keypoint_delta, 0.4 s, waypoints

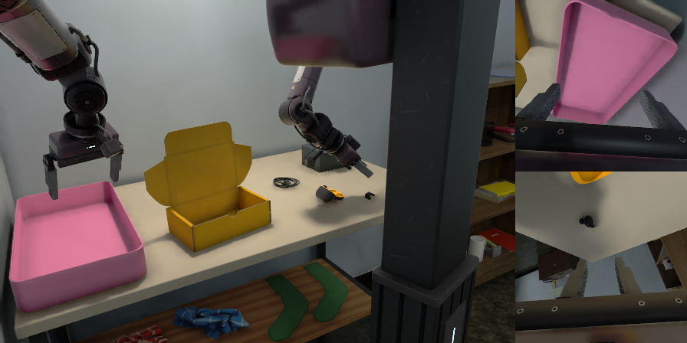R 292 407 1130, 70 67 23, -15 -18 97, 37. L -354 279 764, -29 91 31, -73 0 -69, 110. Base. Camera 500, -2 33 94, 100 5 0

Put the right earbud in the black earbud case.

R511526492510489511485510506 L500500500501500500501500500 B500500500
